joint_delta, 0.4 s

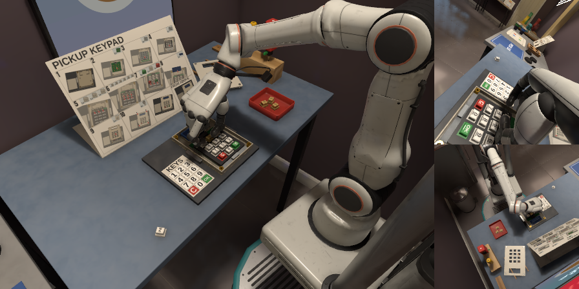R joints -3 3 115 18 89 -139, 444 176 917, -4 9 -100, -16 98 9, 12, tips 24 43 154, 25 90 157, 9 63 94, -14 59 82, -31 57 75. Torso joints 380. Base. Camera -52 531 1542, 54 -43 -73, -61 -79 1

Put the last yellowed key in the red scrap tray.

R502502467481532509499t500502500i500499500m499499511r500498509l501498508 B500500500
